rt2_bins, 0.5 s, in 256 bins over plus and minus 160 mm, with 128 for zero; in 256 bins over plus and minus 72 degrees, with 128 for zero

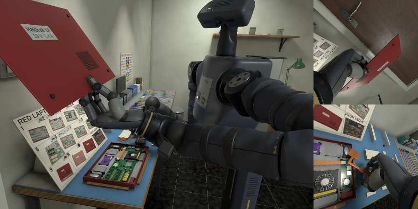R 378 -205 56, -5 6 -100, 66 -74 -8, 5, tips 17 32 106, 18 60 108, 6 45 63, -10 43 56, -22 42 51. L 482 321 443, 49 -14 86, -86 3 50, 0, tips 14 -41 123, 20 -53 125, 3 -51 125, -12 -50 119, -28 -53 108. Base. Camera 384 724 522, -11 -95 -29, -99 10 4

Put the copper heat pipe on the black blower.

0 113 210 122 131 131 176 255 128 128 128 128 128 128 128 128 128 128 128 128 128 128 128 128 128 128 128 128 128 255 128 128 128 128 128 128 128 128 128 128 128 128 128 128 128 128 128 128
